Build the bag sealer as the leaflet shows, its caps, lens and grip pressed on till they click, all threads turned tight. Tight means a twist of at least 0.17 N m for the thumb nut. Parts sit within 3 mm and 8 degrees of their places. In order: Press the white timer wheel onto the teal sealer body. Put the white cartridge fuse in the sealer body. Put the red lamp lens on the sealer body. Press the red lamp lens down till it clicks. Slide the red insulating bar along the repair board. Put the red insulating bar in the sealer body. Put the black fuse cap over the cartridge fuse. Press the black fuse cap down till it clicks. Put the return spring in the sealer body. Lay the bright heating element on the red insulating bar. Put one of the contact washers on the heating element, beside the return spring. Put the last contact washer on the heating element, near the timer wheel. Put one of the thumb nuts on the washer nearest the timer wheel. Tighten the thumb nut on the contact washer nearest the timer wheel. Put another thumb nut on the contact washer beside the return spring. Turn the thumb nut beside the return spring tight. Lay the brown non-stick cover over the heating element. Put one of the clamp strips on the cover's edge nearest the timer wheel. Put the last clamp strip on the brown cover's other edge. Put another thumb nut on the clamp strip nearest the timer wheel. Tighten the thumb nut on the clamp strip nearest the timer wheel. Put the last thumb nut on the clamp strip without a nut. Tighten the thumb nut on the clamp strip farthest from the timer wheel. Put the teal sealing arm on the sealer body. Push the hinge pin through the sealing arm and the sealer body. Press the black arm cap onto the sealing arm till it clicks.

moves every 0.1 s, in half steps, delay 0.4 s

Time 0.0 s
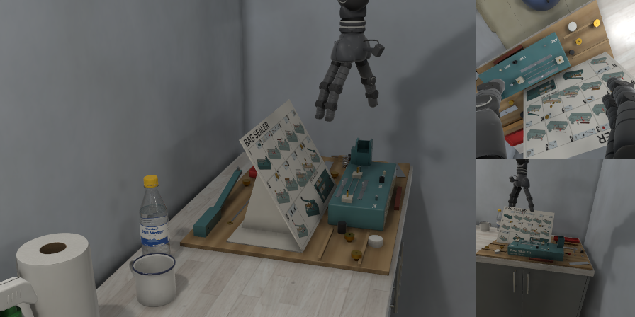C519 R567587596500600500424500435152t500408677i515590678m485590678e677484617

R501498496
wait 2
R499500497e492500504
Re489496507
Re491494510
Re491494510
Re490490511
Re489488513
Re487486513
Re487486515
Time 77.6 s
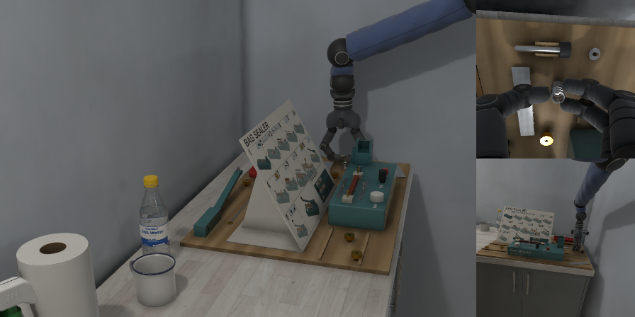C519 R583658697505600498594495466013t500481659i515517660m485517660e670525659

Rt500503497i500497498m500498498
Rt500504497m500497499
Rt500505498i500496498m500496499
hold
hold
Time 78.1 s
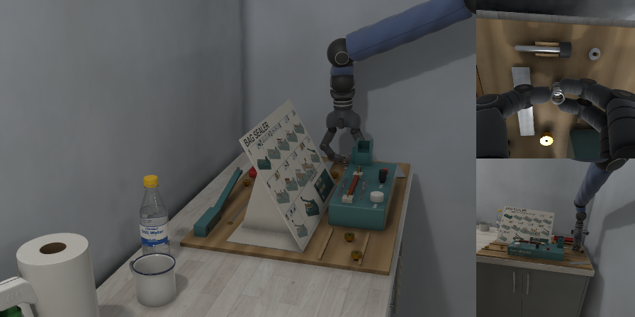C519 R583658697505600498594495466009t500483658i515514660m485514660e670525659

Ri500496499
Rm500496498
R501492496
R501476496
R500452494
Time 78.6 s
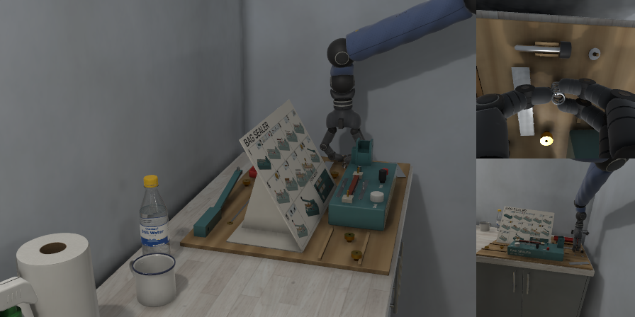C519 R583658697505600498594495466006t500485657i515513659m485513660e670525659

R501426484
R501406471
R502398461
R500396454
R502402444e512456496
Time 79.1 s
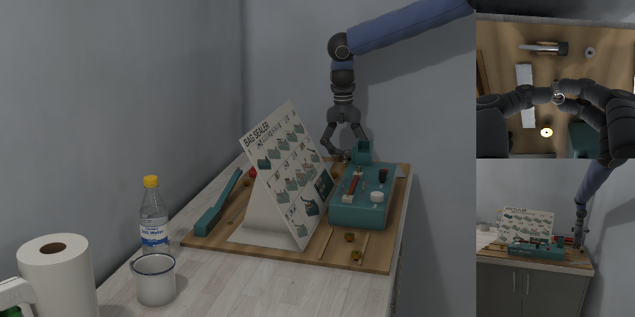C519 R583651697505600498594495466006t500484658i515513660m485513660e672522659

R500410430e511452493
R499428413e508444490
R499450401e503454491
R502482393
R503510389
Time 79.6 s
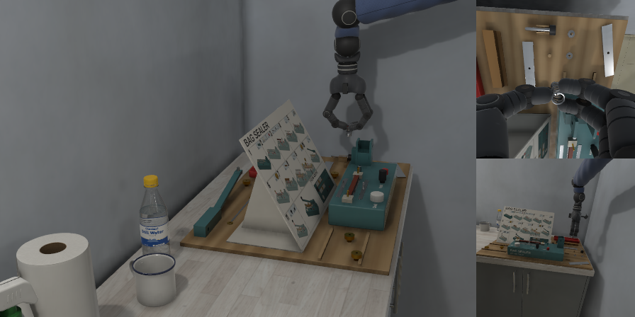C519 R583625685504600499594495466006t500484658i515513660m485513660e680510659

R501538395
R500556405
R500562422e478528503
R499556441
R499542458
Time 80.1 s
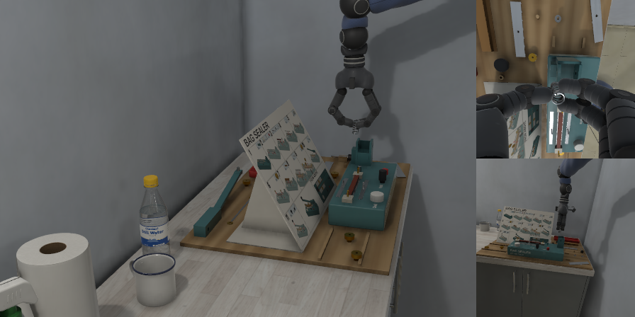C519 R584619658505600499594495466006t500484658i515513660m485513660e684501657

R503528472500500500500
R503512484
hold
hold
hold
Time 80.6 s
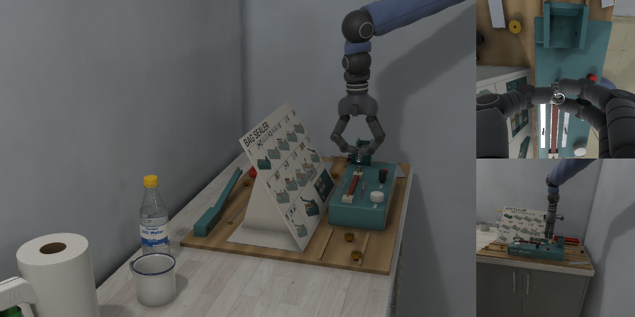C519 R583634642505600498594494466006t500484658i515513660m485513660e679507658

R501498498498500499500
R500502500494500500500
R501504498494500500500
R503506499
R501508498t500503500i500496498m500495498
R501508496
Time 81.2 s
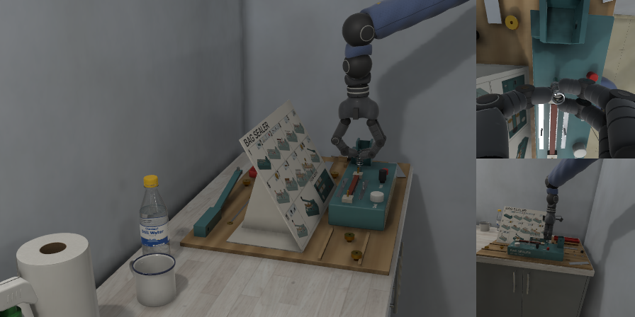C519 R584635641505600498594494466006t500484658i515513660m485513660e678508658

R501508496
R501508496
R501508498i500497498m500497497
R501508498t500503499m500497498
R499508496t500502499i500498499
